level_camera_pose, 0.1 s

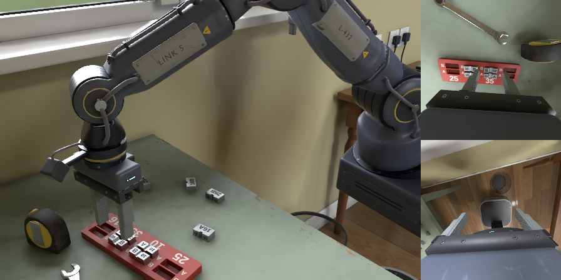R 270 219 1133, 0 100 0, 84 0 54, 110. L -161 414 528, 0 100 -1, -79 0 62, 52. Camera 474, 0 45 89, 100 1 0
R568555533500600500584500554110 L460604382500600499421500562052

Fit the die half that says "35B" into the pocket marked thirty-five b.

L460593382500600500421500562092
